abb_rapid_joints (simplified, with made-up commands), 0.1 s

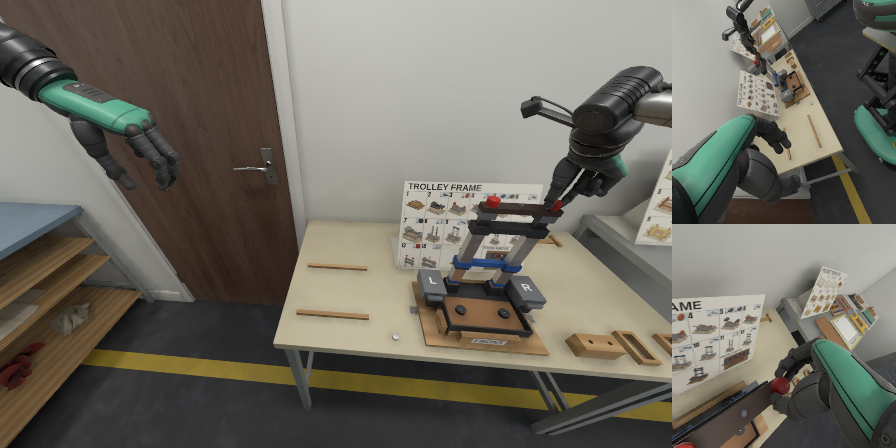R joints 128 60 -120 93 70 -87 88, 550 -405 1120, 1 1 -100, 52 -85 -1, 20, tips 14 29 124, 24 63 125, 6 66 125, -9 40 60, -21 40 54. L joints 72 69 -31 93 117 -106 -47, 410 337 1210, 0 0 -100, -17 99 0, 38, tips 15 -20 125, 24 -73 125, 7 -74 126, -10 -40 66, -21 -39 60. Torso joints 306. Base. Head 5 35. Camera 119 10 1374, 78 7 -62, 9 -100 0
T_ROB_R: MoveAbsJ [128.1,59.5,-120.4,92.7,70.0,-87.2,88.5], v10, fine, tool0;
T_ROB_R: g_MoveTo 20.4;
T_ROB_R: Set_thumb [14.4,29.1,124.1];
T_ROB_R: Set_index [23.8,63.5,124.9];
T_ROB_R: Set_middle [6.4,65.6,125.4];
T_ROB_R: Set_ring [-9.4,40.3,60.1];
T_ROB_R: Set_little [-21.3,39.6,54.3];
T_ROB_L: MoveAbsJ [71.5,69.4,-31.2,93.0,116.7,-106.0,-47.1], v10, fine, tool0;
T_ROB_L: g_MoveTo 38.3;
T_ROB_L: Set_thumb [15.4,-20.1,124.6];
T_ROB_L: Set_index [23.7,-73.3,125.4];
T_ROB_L: Set_middle [6.7,-73.6,125.6];
T_ROB_L: Set_ring [-10.0,-40.0,65.7];
T_ROB_L: Set_little [-21.0,-39.3,59.7];
Set_torso [306.3];
Set_base [0.0,0.0,0.0];
Set_head [5.1,34.6];

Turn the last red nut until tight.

T_ROB_R: MoveAbsJ [128.5,69.1,-118.0,97.1,72.0,-72.1,58.2], v400, fine, tool0;
T_ROB_R: g_MoveTo 25.3;
T_ROB_R: Set_thumb [14.9,26.0,124.1];
T_ROB_R: Set_index [23.8,66.4,124.9];
T_ROB_R: Set_middle [6.2,67.3,124.9];
T_ROB_R: Set_ring [-9.5,40.4,60.4];
T_ROB_R: Set_little [-21.0,39.6,54.3];
T_ROB_L: MoveAbsJ [71.6,69.2,-31.2,92.7,116.6,-106.1,-47.3], v30, fine, tool0;
T_ROB_L: Set_thumb [15.5,-19.5,124.6];
T_ROB_L: Set_ring [-10.1,-40.3,65.0];
T_ROB_L: Set_little [-20.8,-39.3,59.8];
Set_base [-0.2,-0.1,0.0];
